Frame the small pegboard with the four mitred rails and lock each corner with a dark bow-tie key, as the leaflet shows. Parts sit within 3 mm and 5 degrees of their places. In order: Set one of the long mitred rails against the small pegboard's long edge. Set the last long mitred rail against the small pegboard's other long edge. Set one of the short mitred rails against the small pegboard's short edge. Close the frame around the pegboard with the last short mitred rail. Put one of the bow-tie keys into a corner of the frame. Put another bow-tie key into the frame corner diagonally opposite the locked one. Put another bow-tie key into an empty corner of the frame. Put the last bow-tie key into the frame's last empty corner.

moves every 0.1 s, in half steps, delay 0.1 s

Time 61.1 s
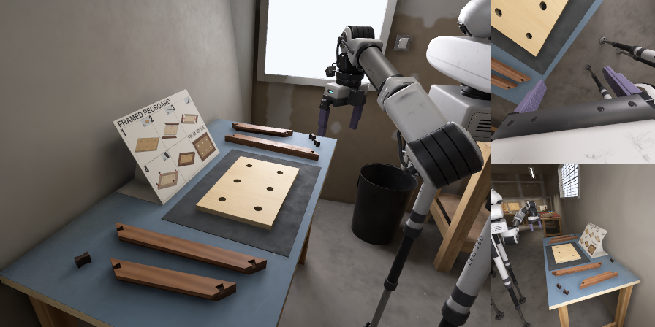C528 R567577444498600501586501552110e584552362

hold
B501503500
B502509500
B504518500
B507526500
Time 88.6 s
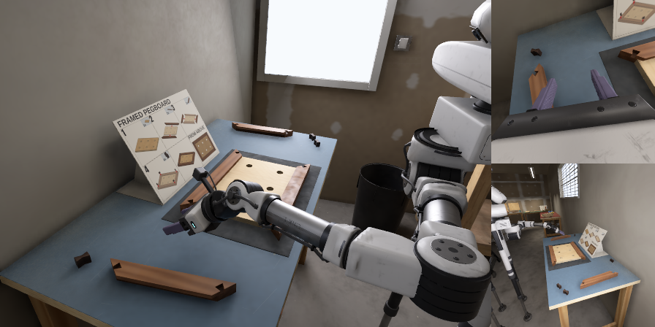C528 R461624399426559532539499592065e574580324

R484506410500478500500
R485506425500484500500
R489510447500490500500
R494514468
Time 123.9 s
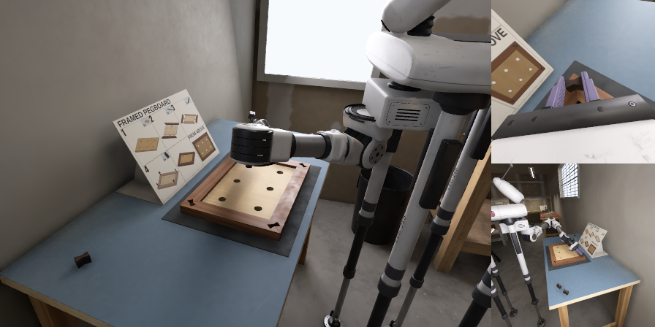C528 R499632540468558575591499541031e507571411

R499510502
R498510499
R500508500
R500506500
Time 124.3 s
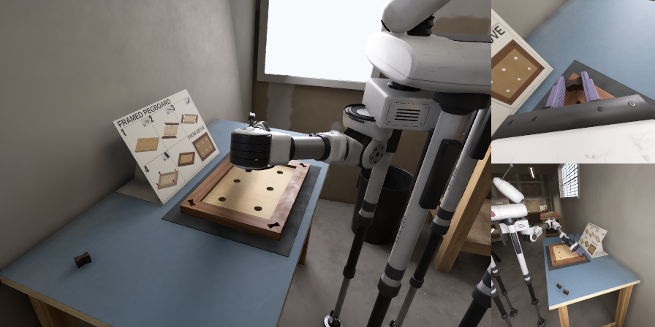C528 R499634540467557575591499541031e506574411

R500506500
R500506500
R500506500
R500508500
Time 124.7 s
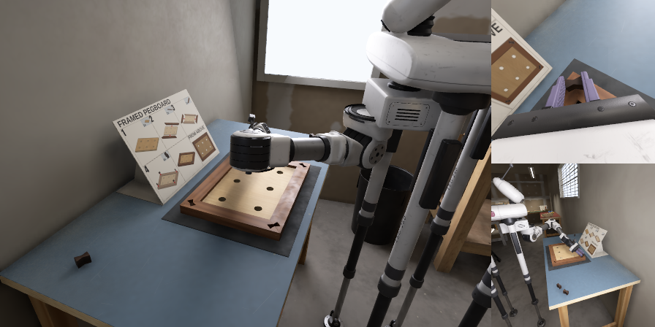C528 R499635540467557575591499541031e506576411

R500510500
R500508500
R500506500e499502502
R500506500e499498502
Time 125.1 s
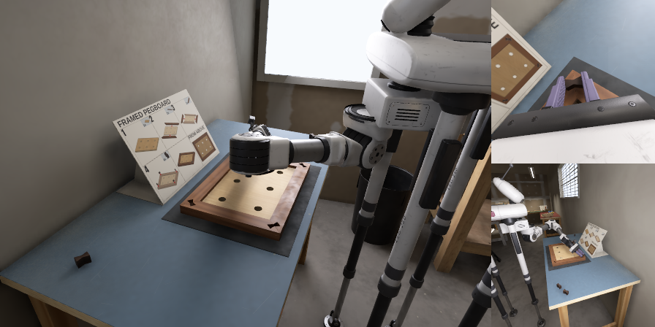C528 R499637540467557575591499541031e506578411

R500506500
hold
hold
R500502500500500500521
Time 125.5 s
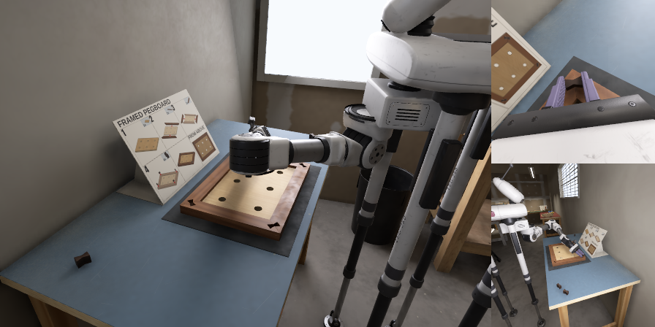C528 R499638540467557575591499541031e506578411

hold
hold
hold
hold
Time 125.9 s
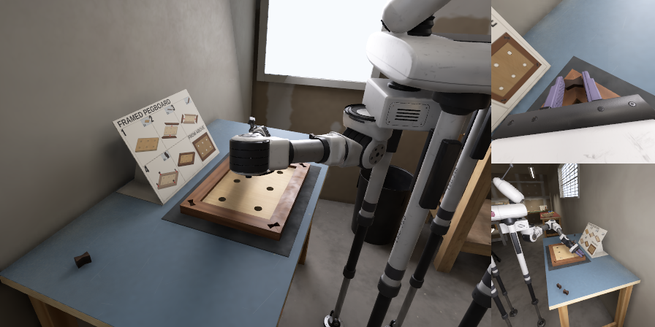C528 R499638540467557576591499541042e506578411

hold
R498492499
R498476499
R491458486498498499500
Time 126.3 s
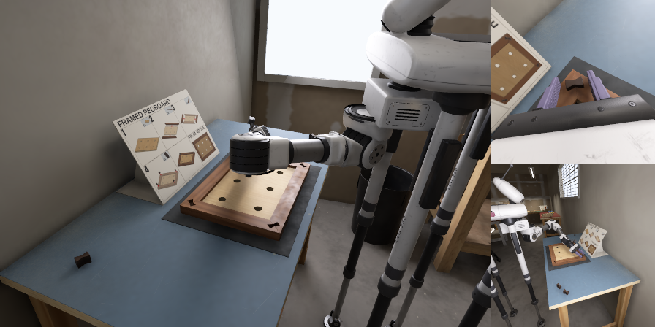C528 R499637540467557575591499541052e506578411

R476444465500494500500e530430468
R459448440500490500487e545438444
R447464420500484500500e551478428
R438480411500476500500
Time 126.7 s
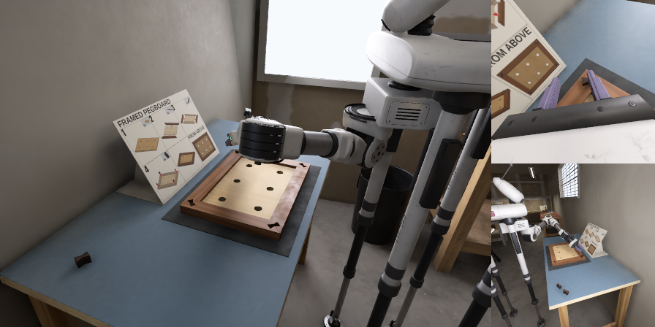C528 R494627533464557574590499544052e512566404

R434492407500470500500
R433498404500468500500e549506442
R433502404500464500500e544506451
R436502408500462500500e537510459
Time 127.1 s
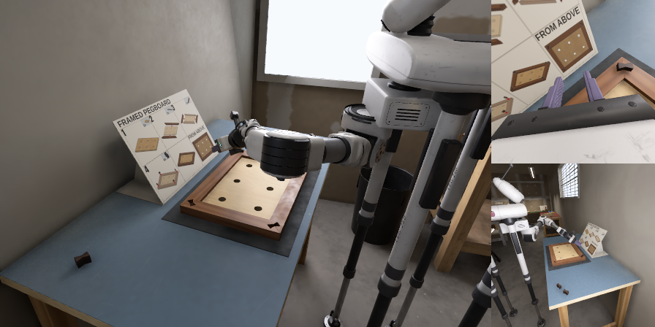C528 R479624510448557563577499564039e523566389

R440502412500462500500e531516467
R443502414500462500500e527520469
R446504418500462500500e520516479
R447502420500462500500e516514483
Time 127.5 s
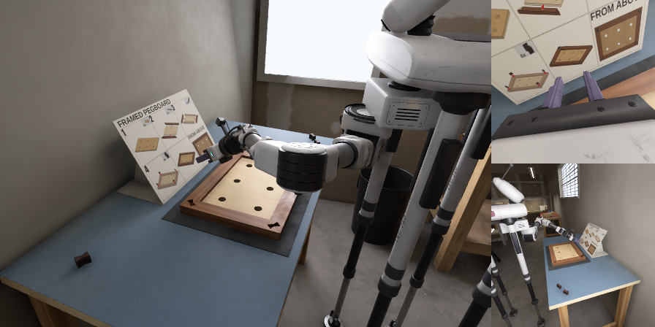C528 R466625491432557546555498583039e531569381

R449502421500460500500e510512489
R450502422500460500500e505510494
R452502423499462502500e504506497
R452502423499462502500
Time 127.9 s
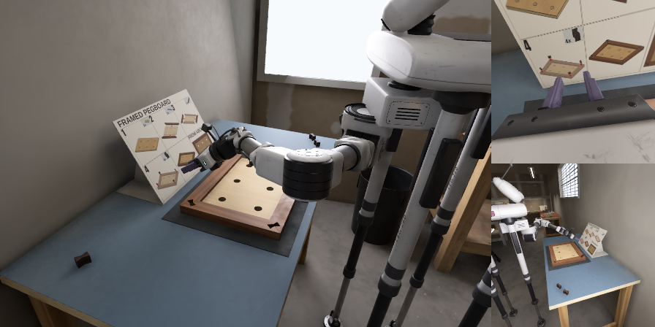C528 R455625474422557525529498596039e533572378

R452502423498462499500
R454502424500462500500e494488508
R454502424500462500500e493480510
R453502421500462500500e490492511
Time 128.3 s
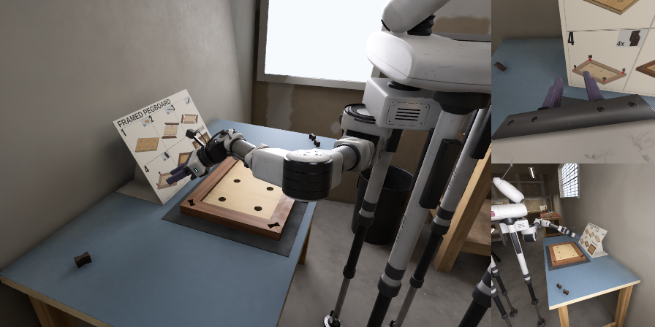C528 R446626459418558505505498600039e533572378

R454502420500460500500e489500508
R452502419500460500500
R451502416498462499500
R449502412498462499500
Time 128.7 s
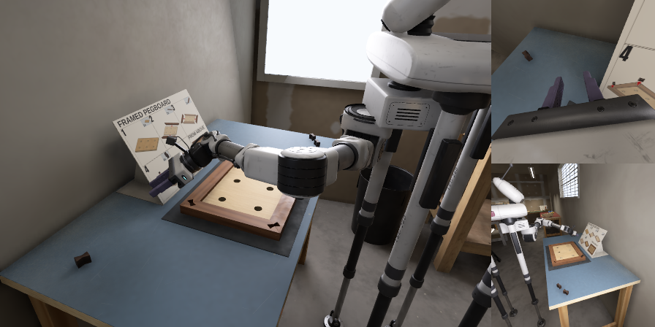C528 R434627439421558478472498596039e531571380

R447502407499462502500
R446504404499464502500e481510515
R445504403500466500500e480506517
R444502405500470500500
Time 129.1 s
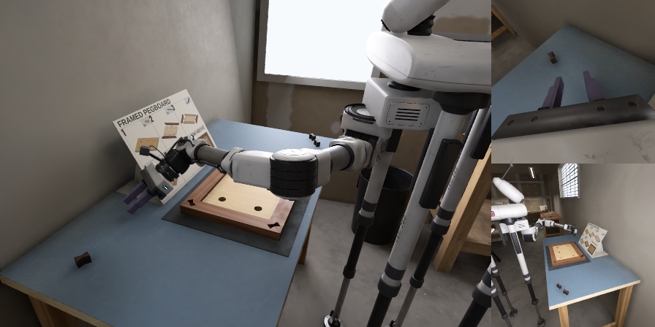C528 R423628419431558457447499585039e527574383

R446504409500474500500
R451508418500480500500
R459510431499486502500
R470512450499492502500
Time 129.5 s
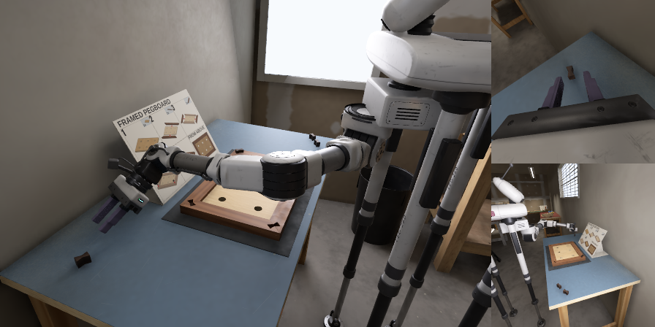C528 R412630399440558445432499573039e523577386

R481514472
R490514485
R496506495500500500500
hold
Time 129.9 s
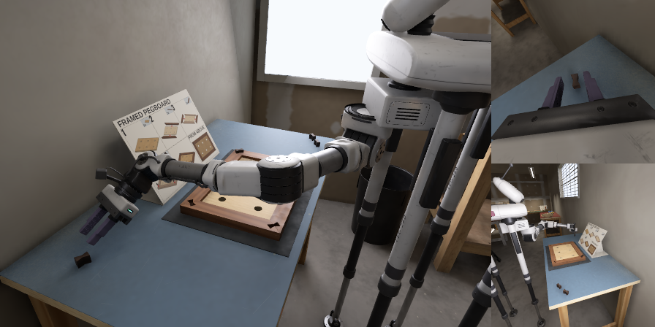C528 R408632394441558444430499572039e521580387

hold
hold
R497508494
R490518488
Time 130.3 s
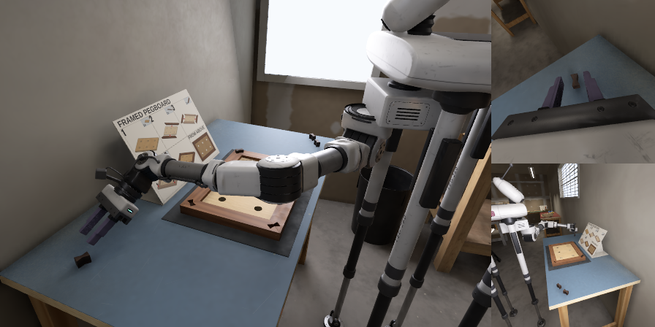C528 R408632394441558444430499572039e521580387

R484532483
R482540482
R485540485
R488534489
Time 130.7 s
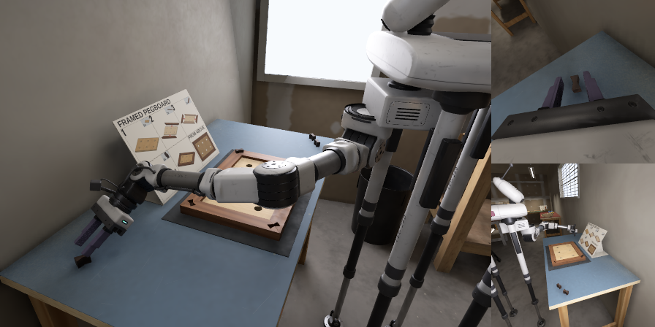C528 R405639390441558443430499572039e520584388

R492524494
R496516495
hold
hold
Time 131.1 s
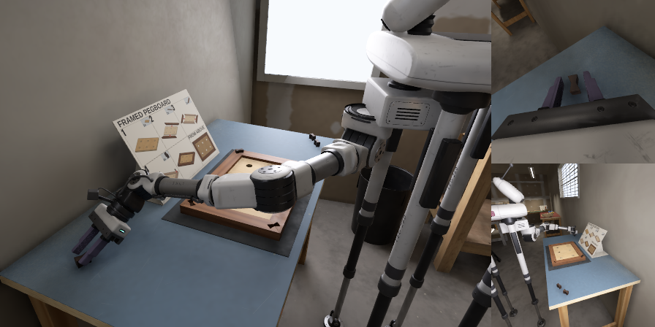C528 R403644389441558444430499572039e519588390

hold
R500500500498500499461
hold
R500500500
hold
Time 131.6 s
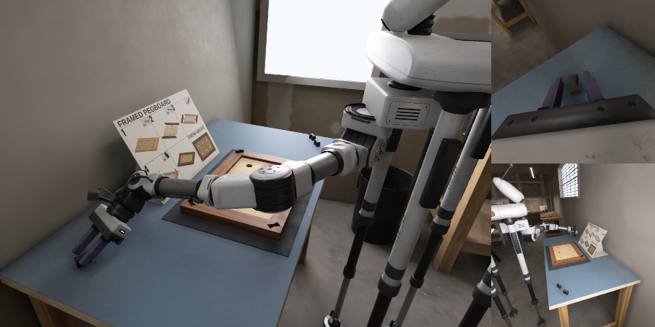C528 R403644389441558443430500572038e519588390

hold
hold
hold
hold
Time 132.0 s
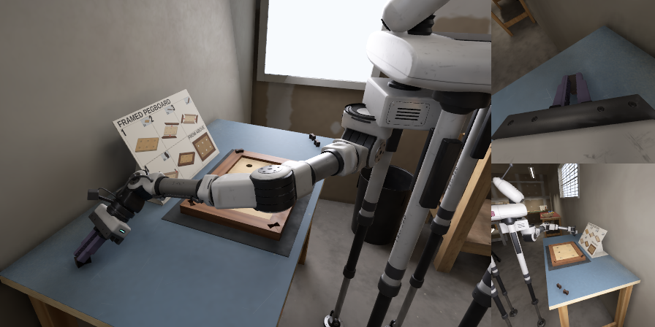C528 R403644389441558443430500572013e519588390

R500496500
R500484500
R500464500
R500442500e506464497
R500432500e505456498
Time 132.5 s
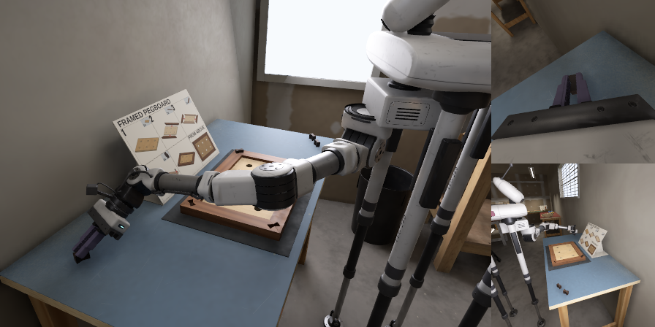C528 R403639389441558443430500572013e519586389

R500432500
R500446500
R501464498
R500480500
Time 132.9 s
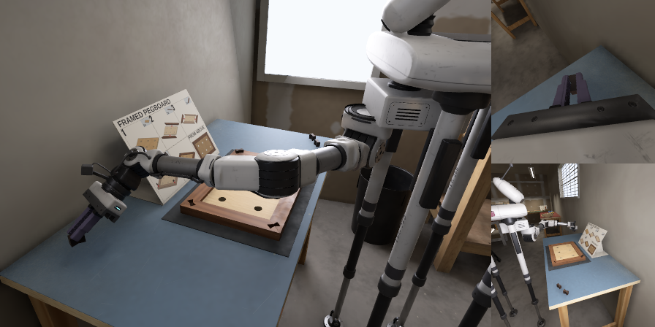C528 R403626389441558443430500572013e520578389

R498490499
hold
hold
hold
B497500500
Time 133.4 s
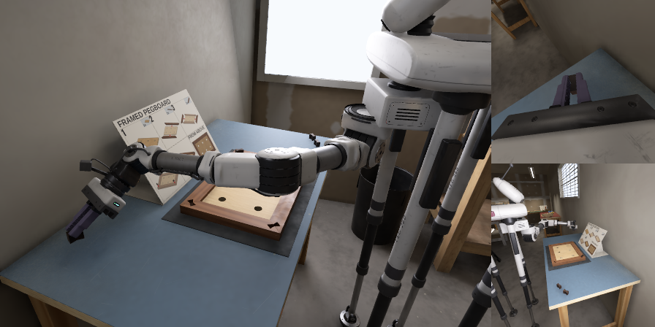C528 R403624388441558443430500572013e520577389

B490497500
B480493500
B469490500
B459487500
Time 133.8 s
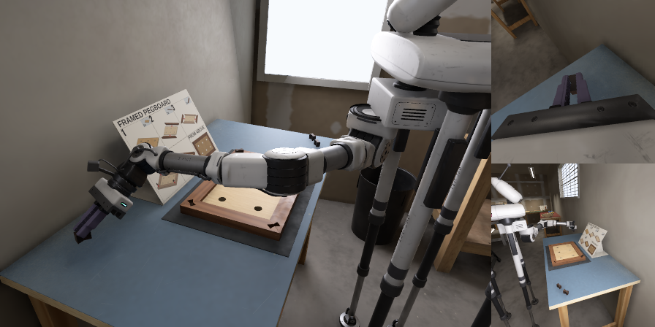C528 R409624390442558443430500572013e524577390

B451484500
B445482500
B441481500
B438480500
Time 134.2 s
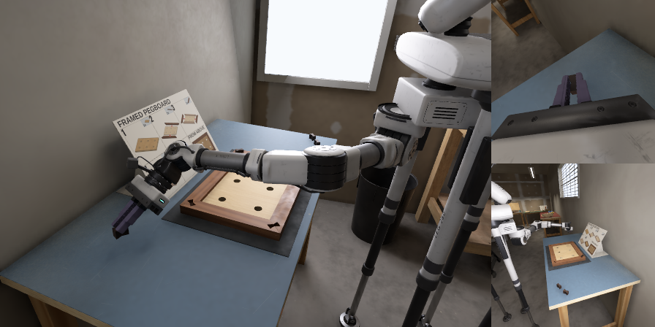C528 R432624394441558443430500572013e545577394

B437480500
B437480500
B440481500
B445482500
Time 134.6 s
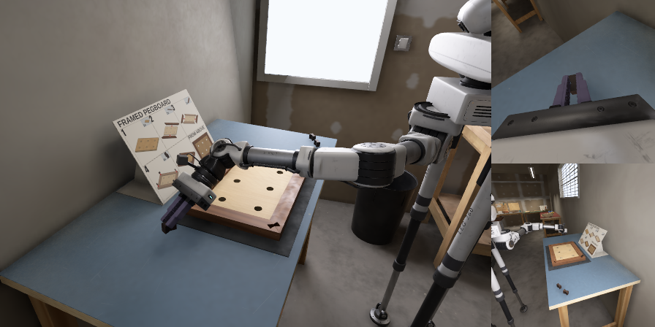C528 R460624399441558443430500572013e574577399

B452484500
B460487500
B469490500
B479493500
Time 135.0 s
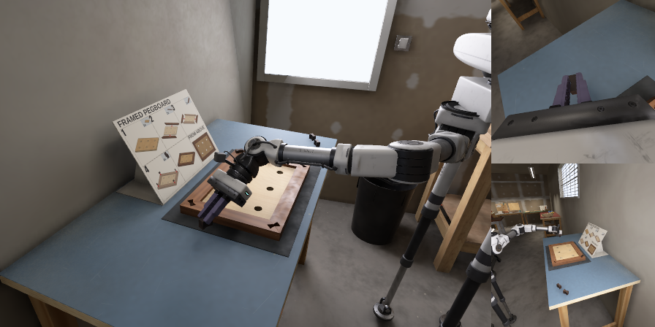C528 R481624403441558443430500572013e596577404

B489497500
hold
hold
R500502500
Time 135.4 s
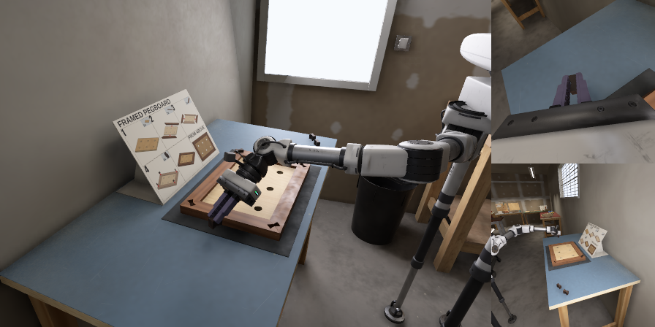C528 R485624404441558443430500572013e602577405

hold
hold
hold
R502500501
R510500503
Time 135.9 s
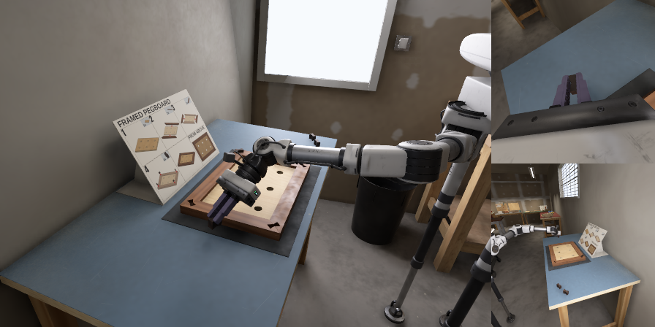C528 R485624404441558443430500572013e602577404

R523500508500502500500
R541502517500508500500
R556504523501512498500
R572506531501518498500
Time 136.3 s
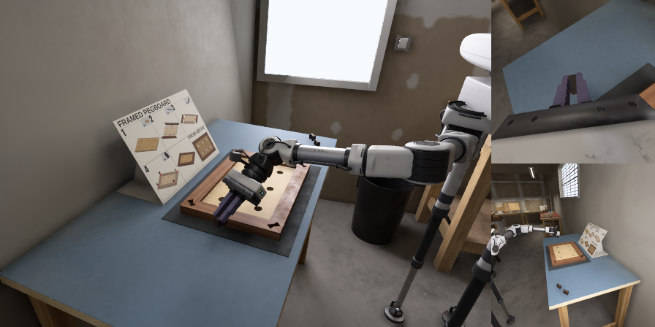C528 R490624406440558445432500574013e606575401

R583506536501524498500
R587506537504528497500
R587508537504528497500e576482454
R581512536502524496500
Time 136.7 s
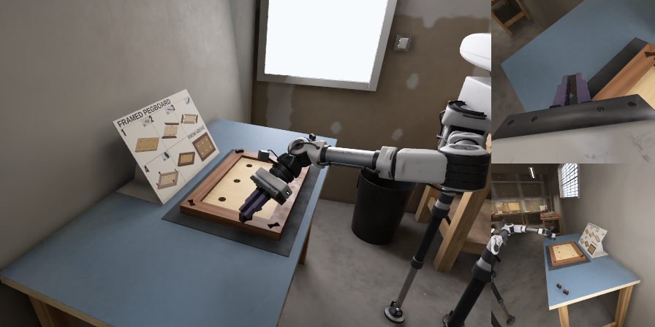C528 R507625413432559456445500584013e620573390

R572516531501520498500
R553522523501514498500
R537530515501508498500
R519528508
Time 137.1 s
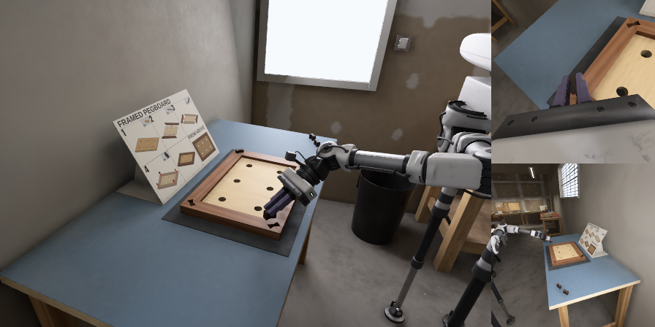C528 R522628420427560467458499591013e632571383

R507522504
R502512501
hold
hold
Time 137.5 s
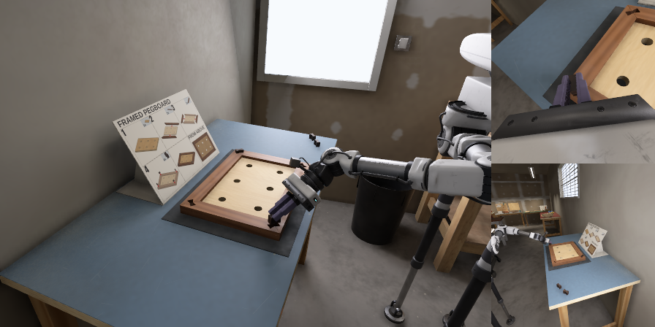C528 R525633421427560468460499592013e633574382

hold
R498504499
R498508499
R500510500
R500508500
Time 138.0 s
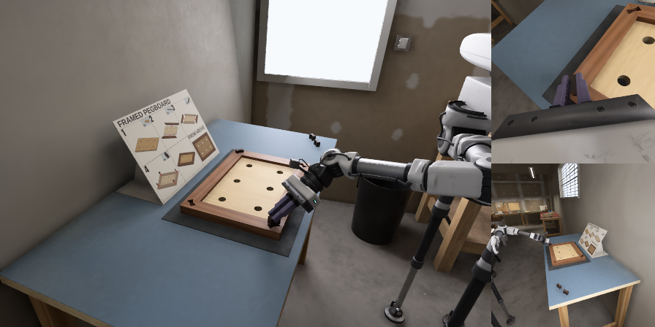C528 R525634421427560468460499592013e633575382

R500508500
R500506500
R500506500
R500506500e496496503
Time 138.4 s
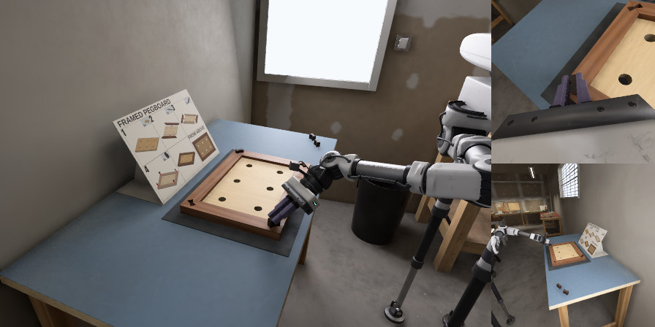C528 R525635421427560468460499592013e633576382

R500508500
R500510500
R500512500
R500508500
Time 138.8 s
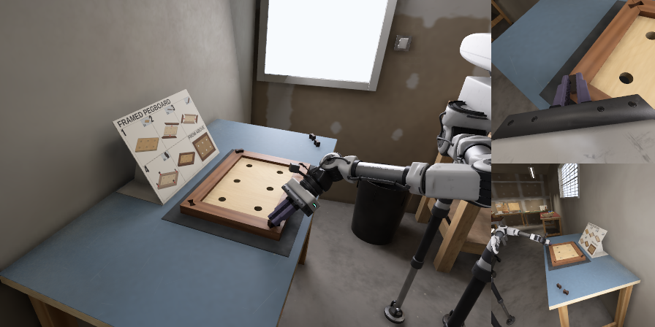C528 R525637421427560468460499592013e632576382

R500506500
R500506500
hold
hold
R500502500500500500526
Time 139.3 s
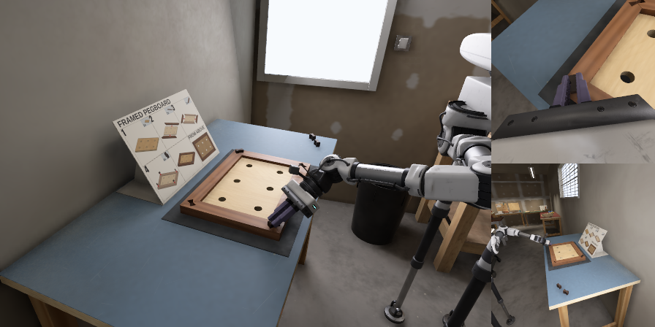C528 R525638421427560468460499592013e632577382

hold
hold
hold
hold
hold
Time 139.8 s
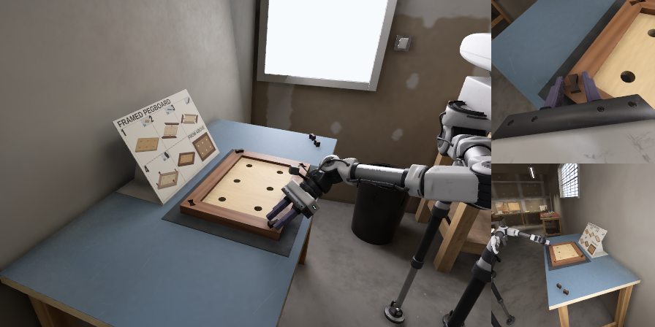C528 R525639421427560468460499592039e632577382

R500490500
R502474501
R508458515
R516448538
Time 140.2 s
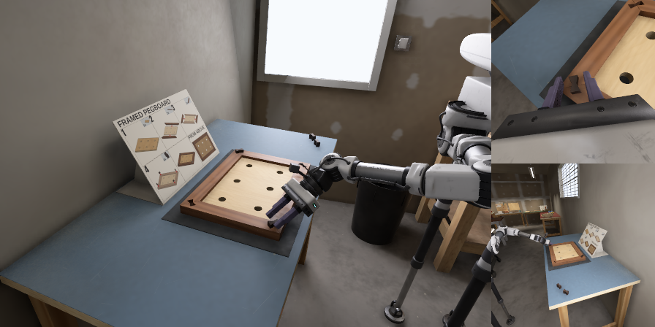C528 R525636421426560468460499592039e632576382

R527450564500502500513e485462515
R539464586e475468518
R544478597500502500500e460482524
R545490600500504500500e450494530
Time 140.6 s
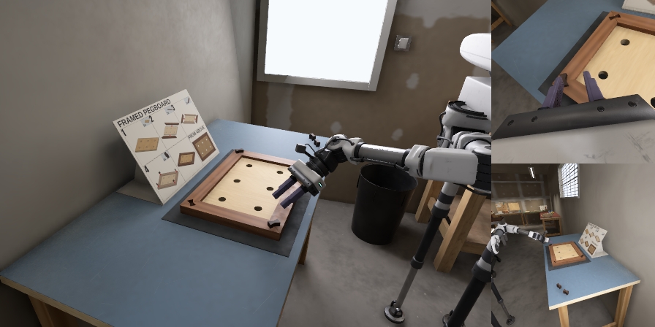C528 R531626434426560469461499592039e630569385

R545498600e444496534
R544502602501504498500e437498542
R544504602501506498500
R545504600500506500500
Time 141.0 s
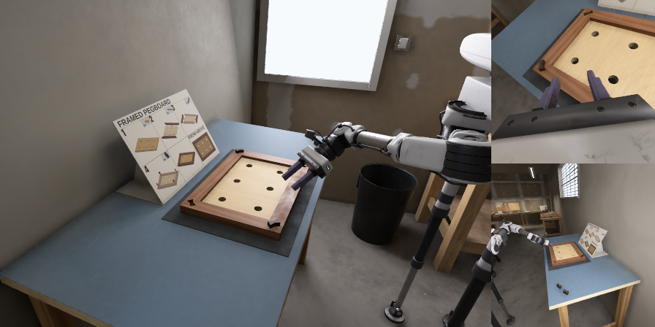C528 R540625456425560471463499593052e618568392

R545504603500506500500
R545502603498506499500
R544502602498506499500e429494585
R544504602501506498500e437470598
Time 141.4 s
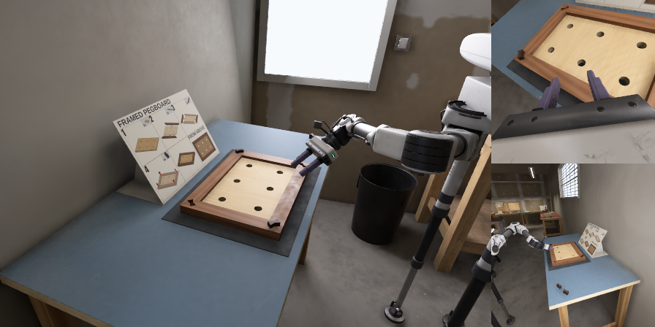C528 R550625478424560474468500595052e602570406

R546504601500506500500e441474604
R546502601500508500500e450474609
R545502603501508498500e458472614
R544502602501506498500e463490614
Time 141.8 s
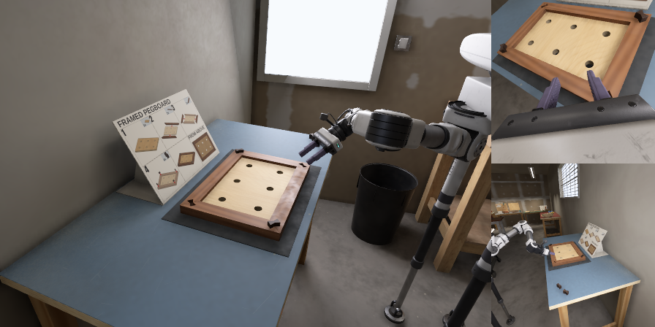C528 R560626500423560478472500596052e589564428

R545502603500506500500e472488618
R545504603500508500500e484480620
R545502603500508500500e491492617
R544502602501506498500e495504613
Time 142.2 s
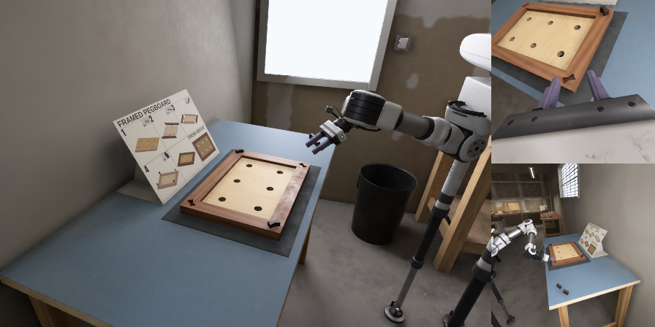C528 R568627519423560481477500597052e583561454

R545504600501506498500e509488613
R546504601500506500500e516490612
R546502601502506501500e519506607
R546504601
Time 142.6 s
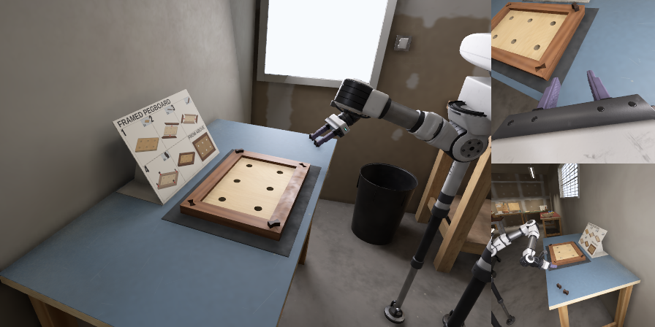C528 R579627544422561485482501598052e585560480

R545504600500504500500e533502601
R544504597500504500500e543488595
R540506587e540498582
R533510574501502498500
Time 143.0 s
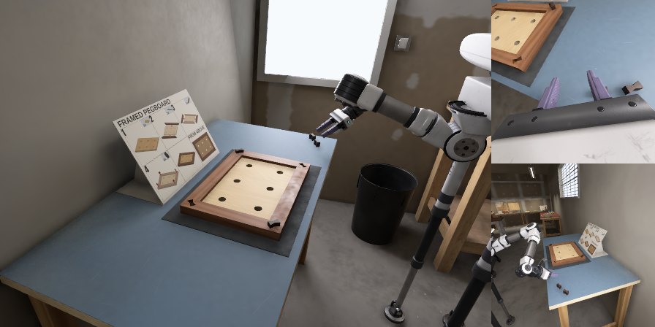C528 R589628566421560487484501599052e592560502

R524514553
R515514532500502500500
R508512515
R502508505
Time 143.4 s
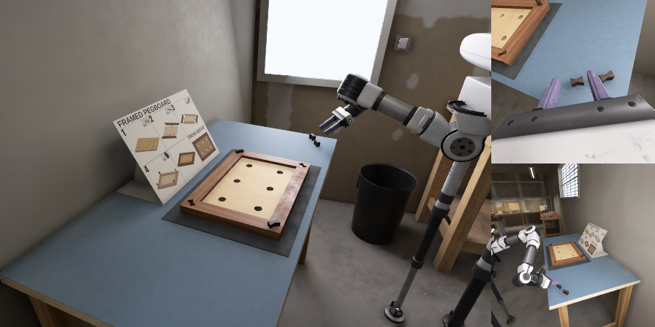C528 R594631578422561488485501599052e597564513

hold
hold
hold
R494508499
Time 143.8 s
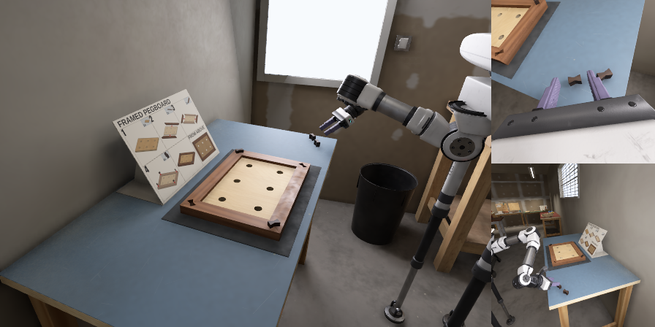C528 R595632579422561488485501599052e597565514

R487518495
R479530493
R474538493502500501500
R478540495
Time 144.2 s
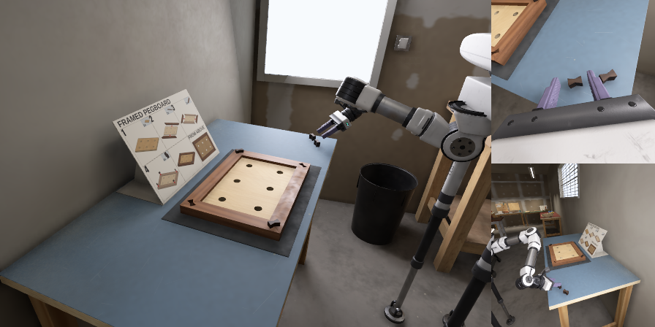C528 R591637578421561488485501599052e596566513

R484534496
R490524497
R494516499
hold
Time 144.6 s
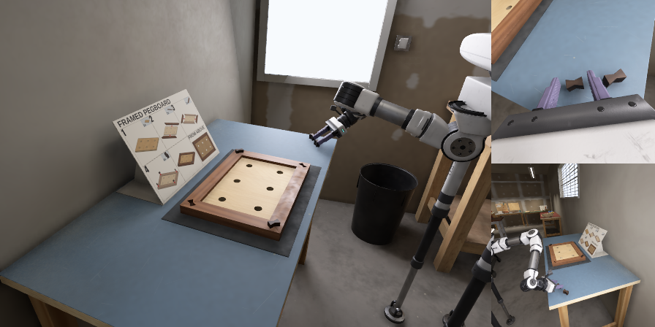C528 R588643577421561488485500599052e595570512

R500502500
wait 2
R500500500500500500460
R500500500500500500460
R500500500500500500460
